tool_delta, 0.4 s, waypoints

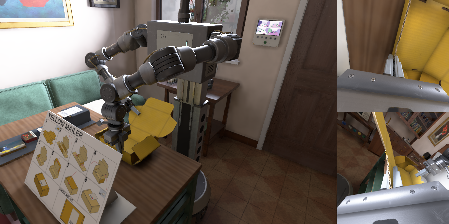R -148 536 1007, 64 18 -74, -37 -78 -50, 5. L -192 573 716, 5 100 6, 58 -8 81, 3. Base. Camera 629, 2 46 89, 100 -4 0

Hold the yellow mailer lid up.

R499501500500500501497 L500500503500500500502 B500500500
